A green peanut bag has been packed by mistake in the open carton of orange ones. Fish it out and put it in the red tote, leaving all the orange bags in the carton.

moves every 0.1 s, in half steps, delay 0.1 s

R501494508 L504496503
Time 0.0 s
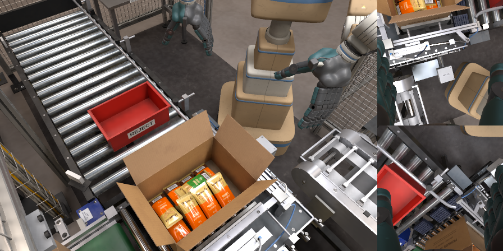C553 R499676492500600501599500485157t500404681i543593684m514593684r486593684l457593684e468587565 L585658397457590501462481590156t500597680i543407683m514407683r486407683l457407683e648640460

R498492498496506499500t500506500i500494500m500494500r500494500l500494500 L509492496499500504500
R495488481490512498500t500511500i500489500m500489500r500489500l500489500 L517488485501502508500
R495484462487520496500t500511500i500489500m500489500r500489500l500489500 L529480473501502514500
R495482448483526493500t500510499i500489500m500489500r500489500l500489500 L540468460500500520500
R496484442481528493500t500509499i500489500m500489500r500489500l500489500 L544460457500500524500
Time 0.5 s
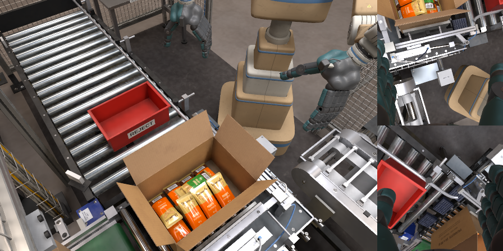C553 R498674485503600494597496475142t500414681i543582684m514582684r486582684l457582684e467592566 L589656392450587502464478591156t500597680i543407683m514407683r486407683l457407683e652638458

R495482438479530492500t500510499i500489499m500489499r500489499l500489499 L544456459500500524500
R497482437481530491500t500510499i500490499m500490499r500490499l500490499 L539462466500498520500
R495482436481530491500t500510500i500489500m500489500r500489500l500489500 L531468477499496516500
R496484434481530491500t500511500i500488500m500488500r500488500l500488500 L519480487
R498482433484530489500t500511500i500488500m500488500r500488500l500488500 L509490497499500504500
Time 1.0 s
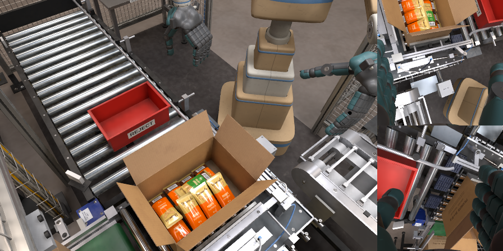C553 R497671466507597476585482450113t500427681i543565684m514565684r486565684l457565684e466612561 L598647383436577501468472590156t500597680i543407683m514407683r486407683l457407683e665632453

R500482431486530489500t500511500i500488500m500488500r500488500l500488500 L504494503
R499482429486530489500t500511500i500488500m500488500r500488500l500488500
R501482427488532488500t500511500i500495500m500495500r500495500l500495500
R501482427490532488500t500511500i500495500m500495500r500495500l500495500
R503480425490532488500t500499500i500499500m500499500r500499500l500499500
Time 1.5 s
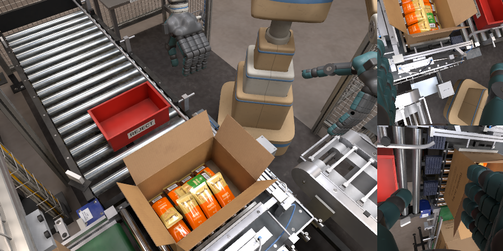C553 R496667446509593463564466431083t500442681i543550684m514550684r486550684l457550684e470633547 L598646382435576501468472590156t500597680i543407683m514407683r486407683l457407683e666632453

R503480425492534488500t500503500i500496500m500496500r500496500l500496500
R505482426494534491500t500502500
R507482426494534491500t500504500
R506482430496534491500t500504500
R508484432497534491500t500505500
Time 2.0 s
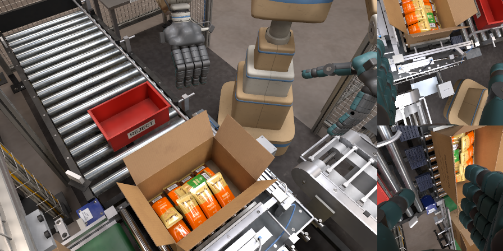C553 R497663425506590456535457417076t500445681i543547684m514547684r486547684l457547684e481646526 L598646382435576501468472590156t500597680i543407683m514407683r486407683l457407683e666632453

R510484435497534491500
R509486437499534494500t500505500i500497500m500497500r500497500l500497500
R509488439499536496500t500511498i500495499m500495499r500495499l500495499
R511490439499536496500t500502500i500499500m500499500r500499500l500499500
R512492443499536496500i500502500m500502500r500502500l500502500
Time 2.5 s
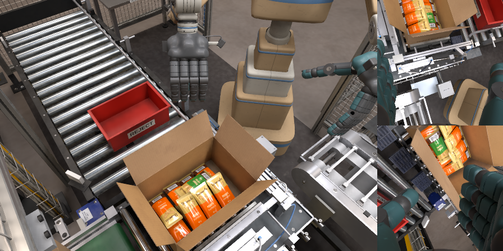C553 R499661407499590456503456410065t500453680i543544683m514544683r486544683l457544683e495648505 L598646382435576501468472590156t500597680i543407683m514407683r486407683l457407683e666632453

R512492445498536498500
R512496445498536498500
R512500445498536500500
R514506444498536502500
R514508444497536504500
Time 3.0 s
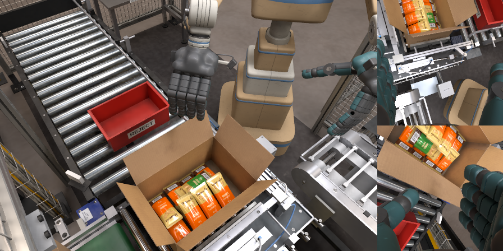C553 R502661391487590459472457414069t500452681i543546683m514546683r486546683l457546683e510645490 L598646382435576501468472590156t500597680i543407683m514407683r486407683l457407683e666632453

R514512446497536506500
R514518446495534507500
R516522444494534509500
R516524446492534511500
R515524450492532511500
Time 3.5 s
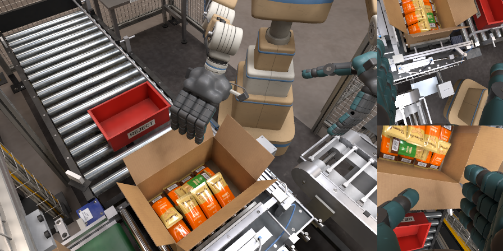C553 R506667375470589464448454428069t500452681i543546683m514546683r486546683l457546683e527638477 L598646382435576501468472590156t500597680i543407683m514407683r486407683l457407683e665632453

R513524460492526511500
R508512477492516509500
hold
hold
hold
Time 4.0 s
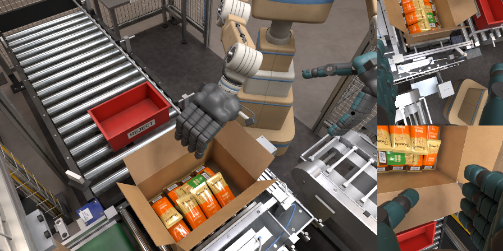C553 R508671366459585467440447440069t500451681i543546683m514546683r486546683l457546683e538630471 L598646382435576501468471590156t500597680i543407683m514407683r486407683l457407683e665632453

hold
R501502506 L502500502
R503510507e508490491 L502510502e495500495
R503520507e508504489 L501522504e495514495
R501532506e506516489 L501532504e495528495
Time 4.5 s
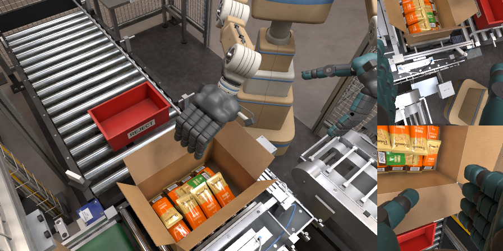C553 R508673367459585466440447440069t500451681i543546683m514546683r486546683l457546683e538632472 L598648382435576501468472590156t500597680i543407683m514407683r486407683l457407683e665633453

R501540504e506524491 L501540504e495532495
R501546506e506528491 L501546504e495536495
R501542506e506526491 L501542504e495534495
R501532506e504522489 L501532504e495528493
R501526506500500500500e504520489 L503530505e496526491
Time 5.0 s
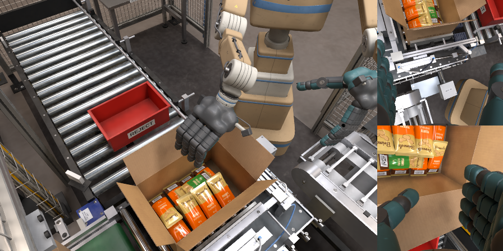C553 R508686366459585466440447440069t500451681i543546683m514546683r486546683l457546683e537644471 L598660382435576501468472590156t500597680i543407683m514407683r486407683l457407683e666645453

R503532507e504524489 L503534505e496530491
R501534504e504526489 L502536502e496532491
R501538504e504530489 L500536502e496534491
R501538504e504532489 L502538502e496536491
R503538507e504534489 L501538504e496536491
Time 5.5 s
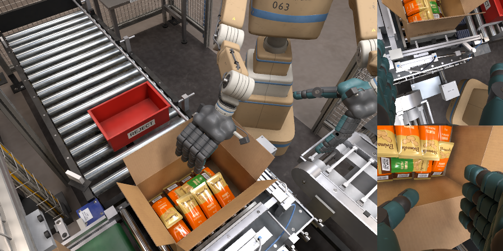C553 R508696367459585466440447440069t500451681i543546683m514546683r486546683l457546683e537656471 L598670382435576501468472590156t500597680i543407683m514407683r486407683l457407683e666656452

R501536504e502532490 L501538504e496536491
R501536504e502532488 L501536504500500500500e496536491
R501538504e502534488 L501538504e496538491
R501536504e502534488 L502536502e496536491
R501534504e502534488 L502534502e496534491
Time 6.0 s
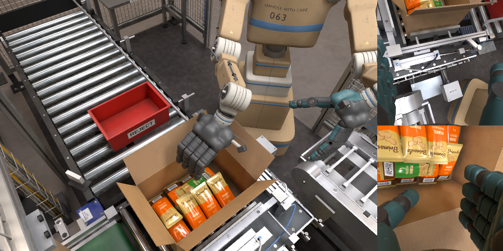C553 R508707367459585466440447440069t500451681i543546683m514546683r486546683l457546683e536669470 L598682382435576501468471590156t500597680i543407683m514407683r486407683l457407683e666669451

R501534504e502534488 L501534504e496536491
R501534504e502536488 L501536504e496538491
R501534504e502536488 L501536504e498538489
R501532504e502536488 L502532502e498538489
R501522504e501534486 L502522502e496532487
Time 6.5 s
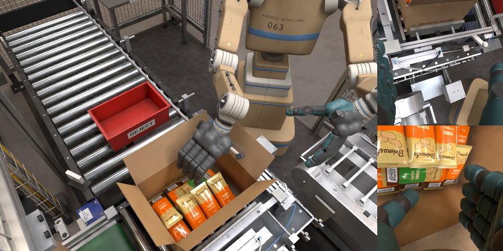C553 R508718367459585466440447440069t500451681i543546683m514546683r486546683l457546683e535683469 L598692382435576501468471590156t500597680i543407683m514407683r486407683l457407683e667682449

R502510502e500522488 L501512504e496522489
hold
L501494504
R501494504
R501500504
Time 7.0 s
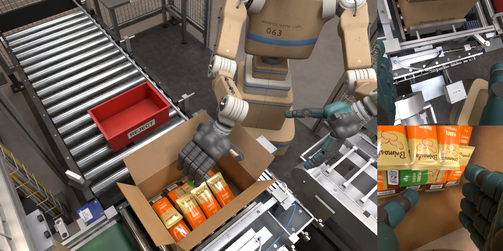C553 R508720367459585466440447440069t500451681i543546683m514546683r486546683l457546683e534690468 L598694382435576501468472590156t500597680i543407683m514407683r486407683l457407683e667688447

hold
R501504504
R503522505507498495500
R503546505512496488500
R501562506515496482500
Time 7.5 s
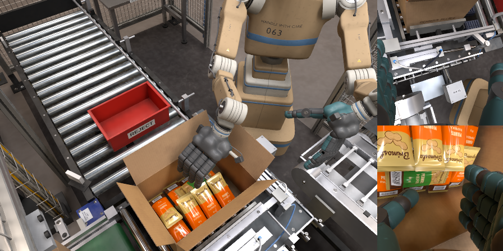C553 R508724367462587469439451438069t500451681i543546683m514546683r486546683l457546683e534689468 L598695382435576501468471590156t500597680i543407683m514407683r486407683l457407683e667688447

R501568508516498480500
R500564512513502482500
R499554516509504485500
R499546518506504489500
R499540514503502492500t500499500
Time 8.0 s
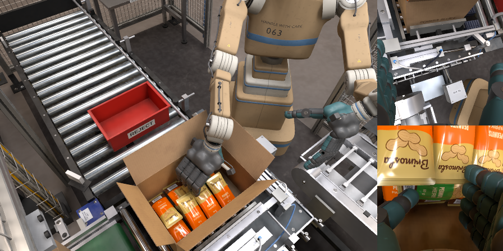C553 R508742368475595481433469433069t500452681i543546683m514546683r486546683l457546683e534680465 L598695382435576501468472590156t500597680i543407683m514407683r486407683l457407683e667688447

R502532513
R504522513
R503512515t500498500
Rt500497500
R503504517
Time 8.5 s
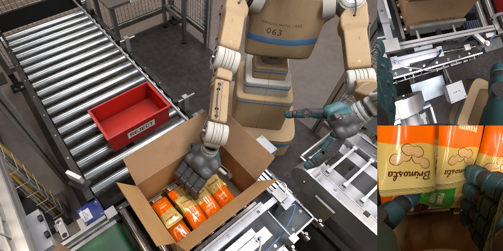C553 R507748368478596482432472433068t500452680i543546683m514546683r486546683l457546683e535674462 L598695383435576501468471590156t500597680i543407683m514407683r486407683l457407683e667688447

Rt500502500i500497500m500497500r500497500l500497500
Rt500505500i500495500m500495500r500495500l500495500
hold
Rt500505500i500495500m500495500r500495500l500495500
Rt500505500i500495500m500495500r500495500l500495500
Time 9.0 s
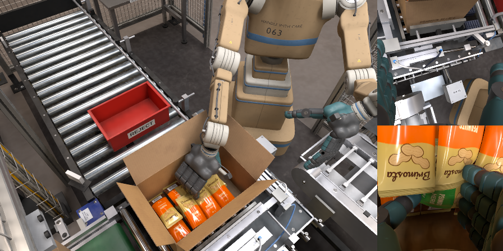C553 R507749368478596482432472433062t500456680i543543684m514543684r486543684l457543684e535675463 L598695382435576501468471590156t500597680i543407683m514407683r486407683l457407683e667688447

Rt500505500i500495500m500495500r500495500l500495500
Rt500505500i500495500m500495500r500495500l500495500
Rt500505500i500495500m500495500r500495500l500495500
Rt500505500i500495500m500495500r500495500l500495500
Rt500505500i500495500m500495500r500495500l500495500
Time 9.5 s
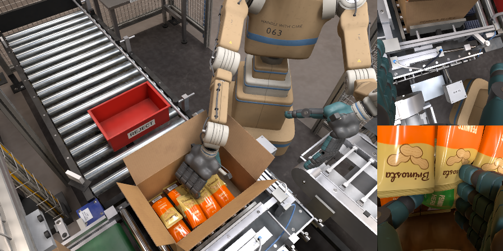C553 R507749368478596482432471433052t500460680i543538684m514538684r486538684l457538684e535675463 L598695382435576501468471590156t500597680i543407683m514407683r486407683l457407683e667688447

Rt500505500i500494500m500494500r500494500l500494500
Rt500505500i500494500m500494500r500494500l500494500
Rt500505500i500494500m500494500r500494500l500494500
Rt500505500i500494500m500494500r500494500l500494500
Rt500505499i500493499m500493499r500493499l500493499
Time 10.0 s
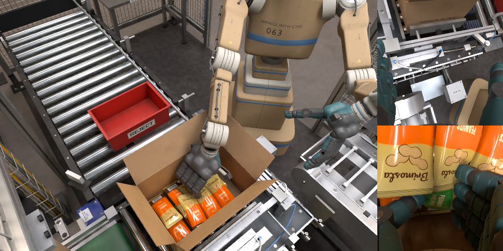C553 R507749368477596482432471433043t500463681i543532684m514532684r486532684l457532684e535675463 L598695382435576501468471590156t500597680i543407683m514407683r486407683l457407683e667688447

Rt500506499i500493499m500493499r500493499l500493499
Rt500501499i500493499m500493499r500493499l500493499
hold
Ri500494500m500494500r500494500l500494500
Ri500494500m500494500r500494500l500494500
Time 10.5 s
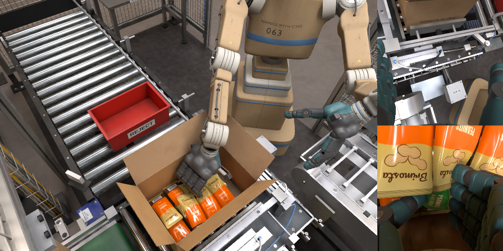C553 R507749368477596482431471433037t500464680i543526684m514526684r486526684l457526684e535675463 L598695382435576501468471590156t500597680i543407683m514407683r486407683l457407683e667688447

Rt500500501i500494499m500494499r500494499l500494499
Ri500493499m500493499r500493499l500493499
Ri500493499m500493499r500493499l500493499
Rt500501499
Rt500501499i500494499m500494499r500494499l500494499
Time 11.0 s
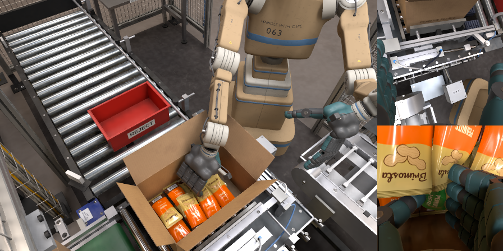C553 R507749368477596482431471433033t500462681i543520684m514520684r486520684l457520684e535675463 L598695382435576501468471590156t500597680i543407683m514407683r486407683l457407683e667688447

Ri500494499m500494499r500494499l500494499
R507498519i500494500m500494500r500494500l500494500
Rt500501500i500494500m500494500r500494500l500494500
Rt500501500i500494500m500494500r500494500l500494500
Ri500499499m500492499r500492499l500492499
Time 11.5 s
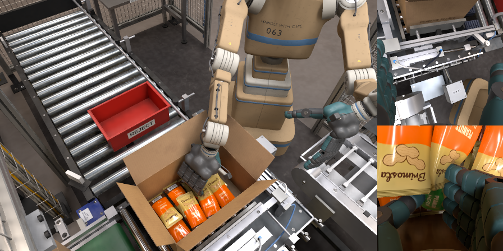C553 R507749368477596482431471433029t500461681i543516685m514516685r486516685l457516685e534677463 L598695382435576501468471590156t500597680i543407683m514407683r486407683l457407683e667688447

Rm500492499r500492499l500492499
Rm500492499r500492499l500492499
Rm500492499r500492499l500492499
Rm500492499r500492499l500492499
Rm500492499r500492499l500492499
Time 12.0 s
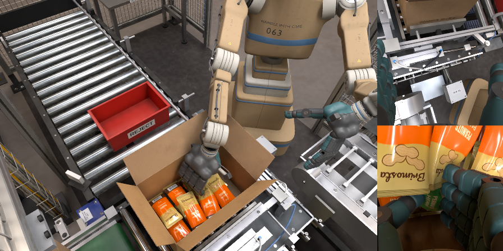C553 R507749368477596482431471433025t500461681i543512685m514512685r486512685l457512685e534677463 L598695382435576501468471590156t500597680i543407683m514407683r486407683l457407683e667688447

Ri500497499m500497499r500497499l500497499
Rt500508499i500495498m500495498r500495498l500495498
Rt500514497i500492497m500492497r500492497l500492497
Rt500518495i500490496m500490496r500490496l500490496
Rt500517495
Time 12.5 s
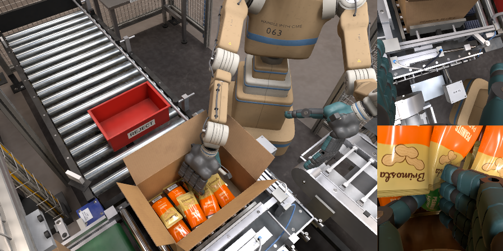C553 R507749368477596482431471433018t500465680i543509684m514509684r486509684l457509684e534677463 L598695382435576501468471590156t500597680i543407683m514407683r486407683l457407683e667688447

Rt500514496i500491497m500491497r500491497l500491497
hold
Rt500510497m500493497r500493497
Rt500510498i500493498m500493498r500493498l500493498
hold
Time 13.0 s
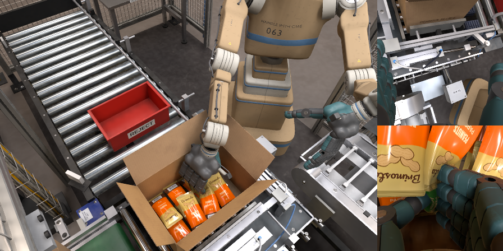C553 R507749368477596482431471433005t500473678i543504683m514504683r486504683l457504683e534677463 L598695382435576501468471590156t500597680i543407683m514407683r486407683l457407683e667688447

hold
Rt500511497i500494497m500494497r500494497l500494497
Ri500494497m500494497r500494497l500494497
hold
hold
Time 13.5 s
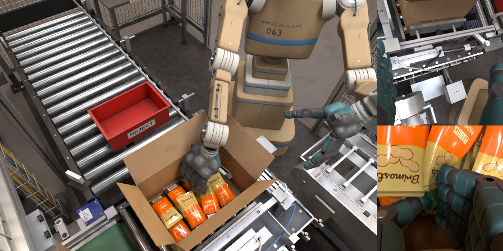C553 R507749368477596482431471433003t500474678i543502683m514502683r486502683l457502683e534677463 L598695382435576501468471590156t500597680i543407683m514407683r486407683l457407683e667688447

hold
hold
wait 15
R507496518
hold
hold
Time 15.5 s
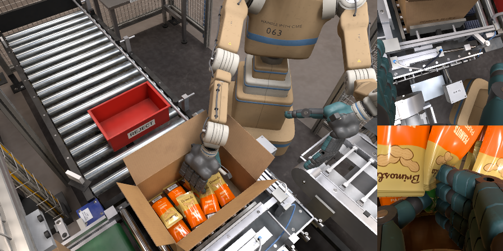C553 R507749368477596482431471433003t500474678i543502683m514502683r486502683l457502683e534678463 L598695382435576501468471590156t500597680i543407683m514407683r486407683l457407683e667688447

hold
hold
hold
hold
hold
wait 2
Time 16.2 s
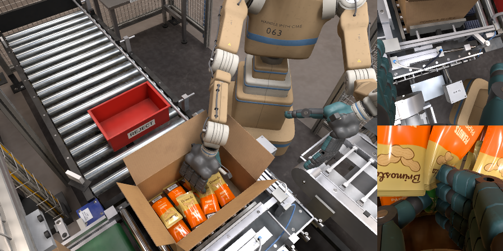C553 R507749368477596482431471433003t500474678i543502683m514502683r486502683l457502683e534678464 L598695382435576501468471590156t500597680i543407683m514407683r486407683l457407683e667688447

hold
hold
hold
hold
hold
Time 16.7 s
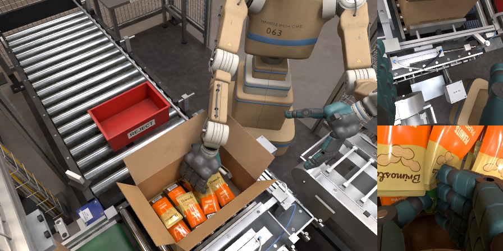C553 R507749369477596482431471433003t500474678i543502683m514502683r486502683l457502683e534678464 L598695382435576501468471590156t500597680i543407683m514407683r486407683l457407683e667688447

hold
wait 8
R506484513500498502500
R506468511497498504500
R507454507497498506500
R504444501497498506500
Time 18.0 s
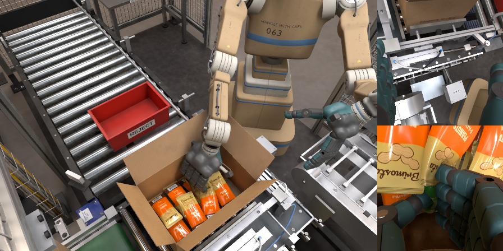C553 R508745369476595481432469433002t500474678i543502683m514502683r486502683l457502683e533681465 L598695382435576501468471590156t500597680i543407683m514407683r486407683l457407683e667688447

R501436494497498506500
R499432494497498508500
R500434498497498508500
R500442498497498508500
R500464502
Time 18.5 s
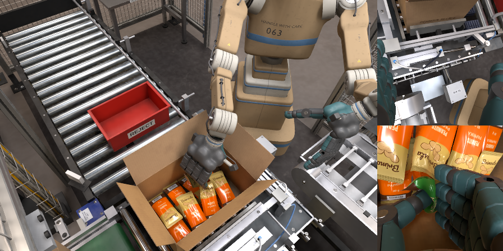C553 R507730366471593477436463433002t500474678i543502683m514502683r486502683l457502683e534679464 L598695382435576501468471590156t500597680i543407683m514407683r486407683l457407683e667688447

hold
hold
hold
hold
hold
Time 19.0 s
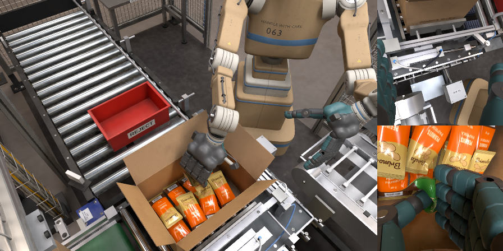C553 R507727365469592477436462433002t500474678i543502683m514502683r486502683l457502683e534677463 L598695382435576501468471590156t500597680i543407683m514407683r486407683l457407683e667688447

R503494509
R504492509
hold
hold
hold
hold
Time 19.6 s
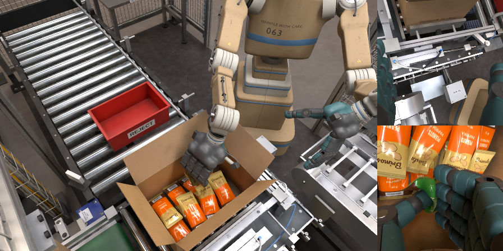C553 R508727366469592477436462433002t500474678i543502683m514502683r486502683l457502683e534677464 L598695382435576501468471590156t500597680i543407683m514407683r486407683l457407683e667688447

hold
hold
hold
hold
hold
hold
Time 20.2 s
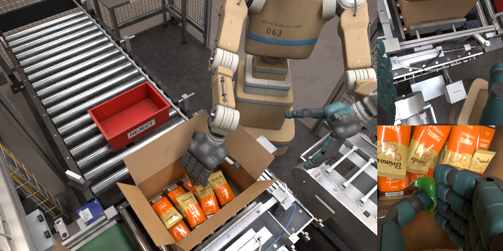C553 R508727365470592477436462433002t500474678i543502683m514502683r486502683l457502683e534677464 L598695382435576501468471590156t500597680i543407683m514407683r486407683l457407683e667688447

hold
hold
hold
R498456502499498506500
R494418499496498509500
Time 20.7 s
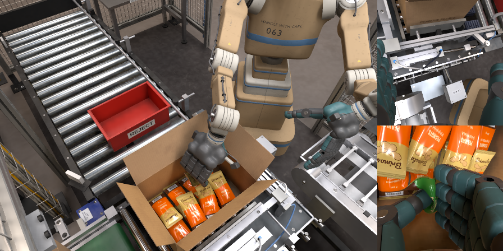C553 R507727365469592477437462433002t500474678i543502683m514502683r486502683l457502683e534677464 L598695382435576501468471590156t500597680i543407683m514407683r486407683l457407683e667688447

R488392500494500511500
R480396511496506509500
R471392515497508508500
R466394520495510505500
R461400526493510505500
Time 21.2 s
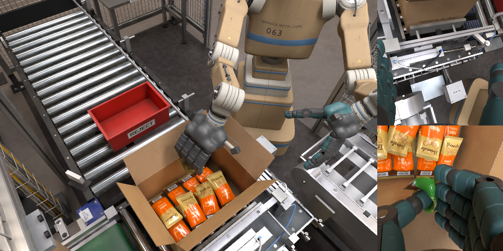C553 R502699366461588474438454436002t500474678i543502683m514502683r486502683l457502683e533669462 L598695382435576501468471590156t500597680i543407683m514407683r486407683l457407683e667688447

R456400529491510503500
R451404534490508500500
R446408539484506499500
R443420549480502496500
R439430558478498496500
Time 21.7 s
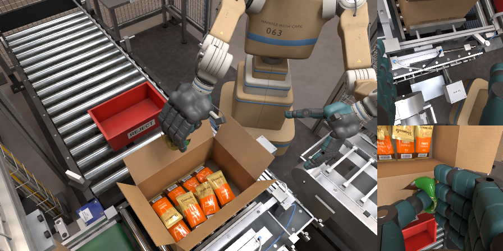C553 R488675373458584467434447447002t500474678i543502682m514502682r486502682l457502682e523663464 L598695382435576501468471590156t500597680i543407683m514407683r486407683l457407683e667688447

R435452570478494496500
R435478582482492497500
R439506589490490498500
R448528588500490500500
R454544585506492501500
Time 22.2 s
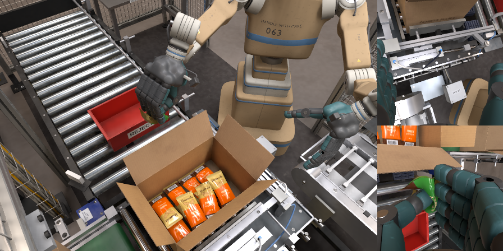C553 R471668393463579451437440451001t500475678i543501682m514501682r486501682l457501682e496672481 L598695383435576501468471590156t500597680i543407683m514407683r486407683l457407683e667688447

R456552586510494500500
R459558582512496500500
R459560580516496501500
R460564578518496499500
R460564574518496499500
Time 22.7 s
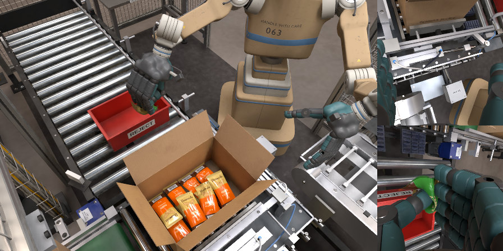C553 R459684415464583458441444442001t500475678i543501682m514501682r486501682l457501682e478677506 L598695382435576501468471590156t500597680i543407683m514407683r486407683l457407683e667688447

R459566572518496499500
R457568571521494498500
R457568570521494498500
R458568566517496497500
R456572563515496495500
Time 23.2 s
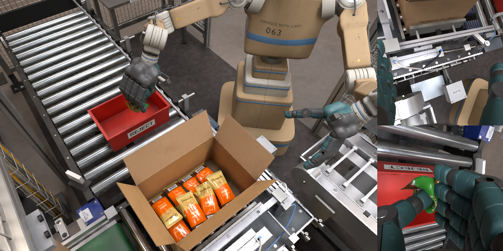C553 R448703433466590471443456430001t500475678i543501682m514501682r486501682l457501682e469675527 L598695382435576501468471590156t500597680i543407683m514407683r486407683l457407683e668688447

R457574561513498494500
R459576558509500494500
R462580556505502495500
R466584551501506494500
R471588546497508495500
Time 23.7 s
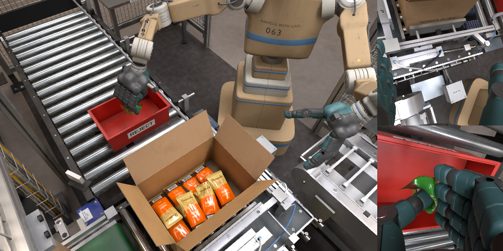C553 R436726448471594479441466427001t500475678i543501682m514501682r486501682l457501682e466674543 L598695382435576501468471590156t500597680i543407683m514407683r486407683l457407683e668688447

R481588535495508495500
R489584527496506497500
R496570513498504500500
R502550502
R504524501
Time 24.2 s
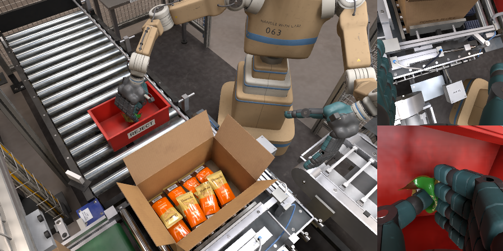C553 R432749455473594478436466431001t500475678i543501682m514501682r486501682l457501682e468683550 L598695382435576501468471590156t500597680i543407683m514407683r486407683l457407683e668688447

hold
hold
hold
hold
hold
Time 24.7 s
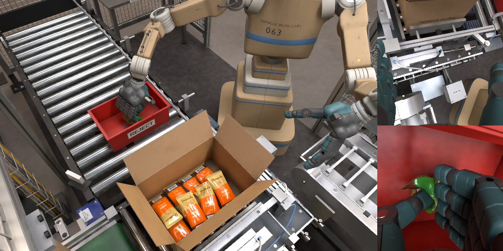C553 R432751455473594478436466431001t500475678i543501682m514501682r486501682l457501682e469686550 L598695382435576501468471590156t500597680i543407683m514407683r486407683l457407683e668688447

R502494502
hold
hold
hold
R500494502t500507498i500500499m500500499r500500499l500500499
